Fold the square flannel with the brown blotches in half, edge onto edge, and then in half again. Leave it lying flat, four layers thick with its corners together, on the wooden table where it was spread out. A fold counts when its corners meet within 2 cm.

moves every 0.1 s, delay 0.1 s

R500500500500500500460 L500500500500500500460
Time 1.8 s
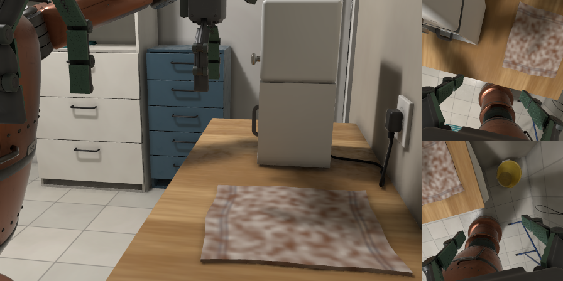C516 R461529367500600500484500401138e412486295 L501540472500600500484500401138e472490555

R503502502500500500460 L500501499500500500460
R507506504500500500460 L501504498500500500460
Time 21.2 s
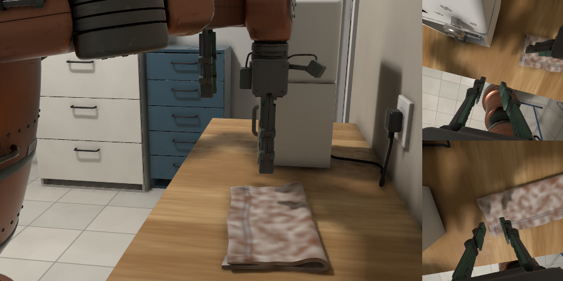C516 R528570449500600500491500400040e477504375 L502543487502600499484500401040e460489566

R503521507 L495485521
R501513502 L497491511
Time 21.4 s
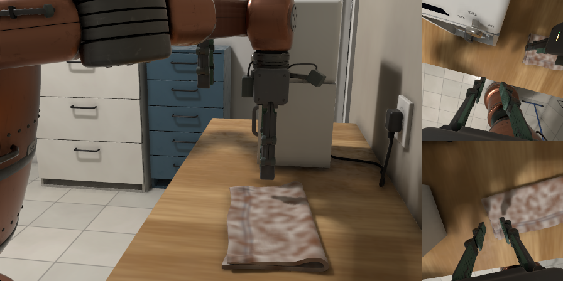C516 R529576453500600500492500400040e478507380 L500538494500600500484500401040e456488569

hold
R500502500500500500500 L499498502
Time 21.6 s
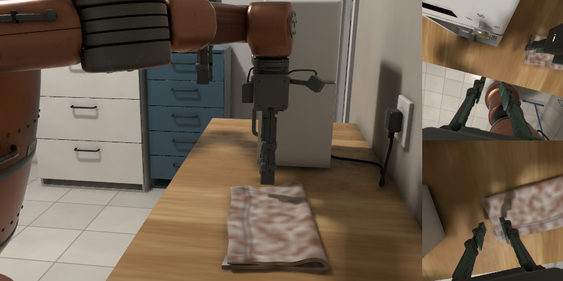C516 R530578454500600500492500400040e478509380 L500537496500600500484500401040e454488571

hold
hold
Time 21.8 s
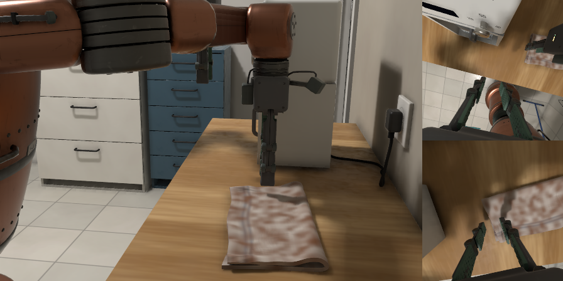C516 R530578454500600500492500400040e478509380 L500537496500600500484500401040e454488571

hold
R499500499
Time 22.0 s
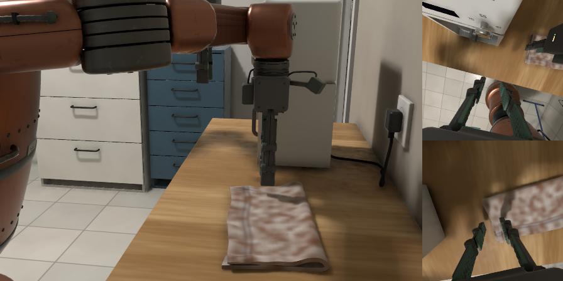C516 R530578454500600500492500400040e478509380 L500537496500600500484500401040e453488571

R499502499
R500505499
R500507499
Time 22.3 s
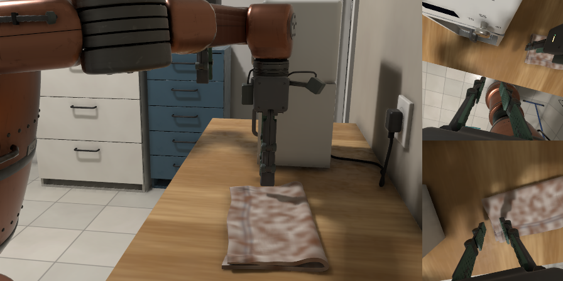C516 R529578454500600500492500400040e478509380 L500537496500600500484500401040e454488571

R500508499
R499508499
